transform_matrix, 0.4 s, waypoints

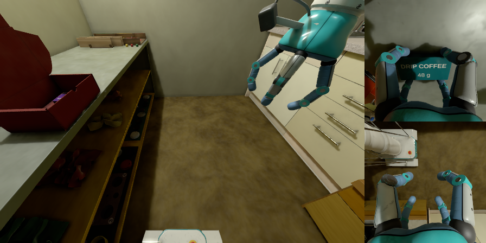R 380 -186 138, -3 18 -98, 71 -69 -15, 66, tips 0 -40 123, 39 0 123, 0 40 123, -40 0 123. L -11 819 14, 0 0 -100, 90 43 0, 83, tips 0 47 123, 48 0 123, 0 -49 123, -46 0 123. Base. Head 0 43. Camera 159 0 268, 73 0 -68, 0 -100 0
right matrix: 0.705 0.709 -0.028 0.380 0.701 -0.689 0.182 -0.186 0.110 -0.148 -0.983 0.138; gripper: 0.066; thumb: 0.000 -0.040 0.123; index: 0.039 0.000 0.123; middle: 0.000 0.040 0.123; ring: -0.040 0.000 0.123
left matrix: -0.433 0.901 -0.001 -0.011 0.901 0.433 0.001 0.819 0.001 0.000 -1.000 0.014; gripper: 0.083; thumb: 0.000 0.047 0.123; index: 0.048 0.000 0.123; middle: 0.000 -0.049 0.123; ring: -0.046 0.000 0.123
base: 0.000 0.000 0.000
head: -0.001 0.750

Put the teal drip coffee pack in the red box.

right middle: 0.000 0.039 0.123
left matrix: -0.433 0.901 -0.001 -0.011 0.901 0.433 0.001 0.819 0.001 -0.001 -1.000 0.013; gripper: 0.065; thumb: 0.000 0.039 0.122; index: 0.033 0.000 0.121; middle: 0.000 -0.031 0.121; ring: -0.031 -0.001 0.121
